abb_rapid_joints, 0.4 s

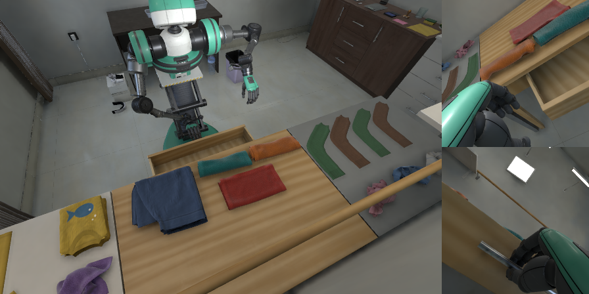R joints 51 19 -120 84 -59 -103 126, 435 -33 714, 90 1 -43, 43 2 90, 2, tips 16 41 124, 20 58 125, 5 58 126, -12 60 122, -27 56 110. L joints -44 81 47 139 58 -62 52, 416 288 920, 0 -9 -100, -100 -4 0, 46, tips 15 -16 125, 21 -77 125, 4 -77 125, -13 -77 121, -27 -80 109. Torso joints 228. Base. Camera 1254 -254 1738, -55 25 -80, 40 92 1
T_ROB_R: MoveAbsJ [50.8,19.5,-120.4,84.4,-59.1,-103.0,126.3], vmax, fine, tool0;
T_ROB_R: g_MoveTo 2.5;
T_ROB_R: Set_thumb [15.5,40.8,124.2];
T_ROB_R: Set_index [19.8,58.5,124.8];
T_ROB_R: Set_middle [4.6,58.0,125.8];
T_ROB_R: Set_ring [-12.4,59.8,122.3];
T_ROB_R: Set_little [-27.4,55.9,109.7];
T_ROB_L: MoveAbsJ [-43.9,80.9,47.1,138.8,57.5,-61.8,52.3], vmax, fine, tool0;
T_ROB_L: g_MoveTo 46.1;
T_ROB_L: Set_thumb [14.9,-16.2,124.6];
T_ROB_L: Set_index [21.0,-77.1,124.9];
T_ROB_L: Set_middle [3.7,-77.5,125.0];
T_ROB_L: Set_ring [-12.6,-77.4,121.4];
T_ROB_L: Set_little [-27.4,-79.9,109.1];
Set_torso [228.1];
Set_base [0.0,0.0,0.0];

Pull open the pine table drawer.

T_ROB_R: MoveAbsJ [50.4,19.8,-120.7,85.8,-59.7,-104.4,126.1], vmax, fine, tool0;
T_ROB_R: g_MoveTo 0.0;
T_ROB_R: Set_thumb [20.1,73.8,106.5];
T_ROB_R: Set_index [19.7,41.6,117.5];
T_ROB_R: Set_middle [4.8,47.4,120.4];
T_ROB_R: Set_ring [-12.1,54.4,120.1];
T_ROB_R: Set_little [-26.9,52.9,108.2];
T_ROB_L: MoveAbsJ [-43.9,80.3,47.3,139.3,57.4,-62.1,52.1], vmax, fine, tool0;
T_ROB_L: g_MoveTo 46.2;
T_ROB_L: Set_thumb [14.7,-16.3,124.6];
T_ROB_L: Set_index [21.0,-76.9,124.9];
T_ROB_L: Set_middle [4.1,-78.1,125.1];
T_ROB_L: Set_ring [-12.3,-77.0,122.2];
T_ROB_L: Set_little [-27.2,-79.5,109.4];
Set_base [-24.7,0.0,0.0];
